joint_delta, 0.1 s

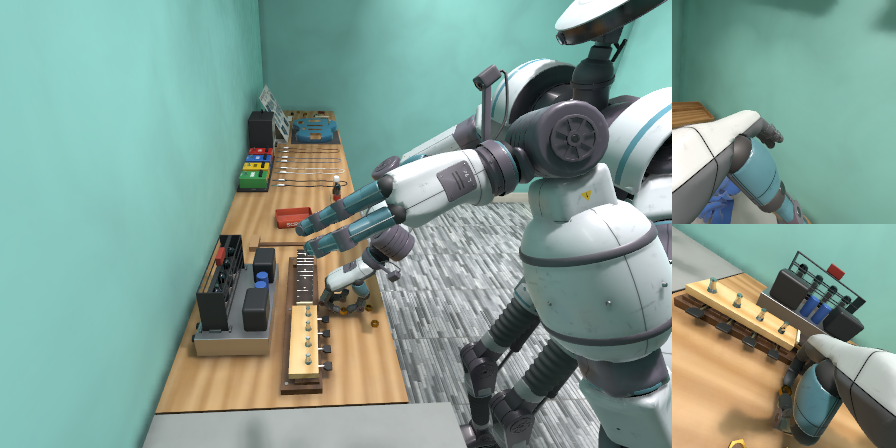R joints 58 37 -73 119 13 -92 86, 570 -57 9, 0 0 -100, 97 -23 0, 5, tips 24 39 132, 27 74 135, 9 54 88. L joints 51 40 2 133 36 -94 90, 660 298 507, 60 -57 -56, -71 -70 -5, 119, tips 21 14 152, 30 -130 154, 6 -130 154. Torso joints 524. Base. Camera 764 724 738, -18 -85 -49, -98 19 3

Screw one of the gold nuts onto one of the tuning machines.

R522500510521527477487495t501505499i501495499m500500496 L498500500500500501500500 B500500500
